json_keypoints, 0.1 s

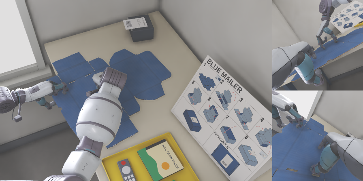R 715 77 22, 0 0 -100, 27 96 0, 52, tips 21 8 153, 21 106 154, 8 54 92. L 567 195 3, 57 -6 -82, -81 7 -58, 30, tips 24 -23 133, 24 -92 135, 8 -54 93. Base. Camera 300 -715 1141, 38 50 -77, 80 -61 0
{"right": {"points": [715.3, 76.7, 142.3, 705.9, 42.5, 22.1, 725.0, 111.7, 22.4], "thumb": [21.5, 7.9, 153.0], "index": [21.4, 105.9, 154.2], "middle": [8.2, 54.4, 91.6]}, "left": {"points": [497.8, 202.0, 100.9, 546.5, 197.0, -11.4, 586.9, 193.5, 17.2], "thumb": [24.1, -23.4, 133.0], "index": [24.5, -92.5, 135.1], "middle": [8.4, -54.4, 93.3]}, "base": [0.0, 0.0, 0.000]}

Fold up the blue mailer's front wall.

{"right": {"points": [716.0, 74.4, 126.3, 705.9, 38.9, 6.5, 725.5, 108.9, 6.1], "thumb": [21.4, 7.8, 153.2], "index": [21.4, 107.5, 154.4], "middle": [8.2, 54.8, 90.9]}, "left": {"points": [513.5, 200.0, 119.0, 555.9, 194.9, 4.2, 597.7, 191.4, 30.4], "thumb": [25.0, -23.7, 133.6], "index": [24.3, -92.1, 134.8], "middle": [9.2, -54.4, 92.8]}}
